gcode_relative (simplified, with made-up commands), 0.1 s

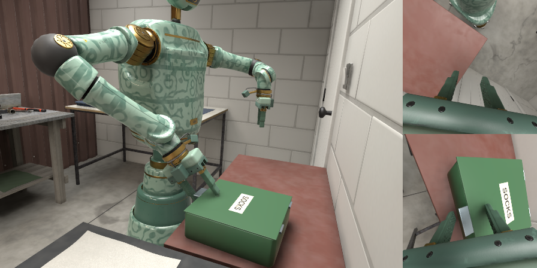R 383 -340 868, 55 26 -79, 82 2 57, 60. L 364 235 966, 0 0 -100, -43 90 0, 45. Base. Camera 670 -931 1201, -45 86 -24, 88 47 4

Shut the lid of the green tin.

T1 G91 G1 X0.0 Y0.0 Z0.0 A0.0 B0.0 C0.0 S60.2
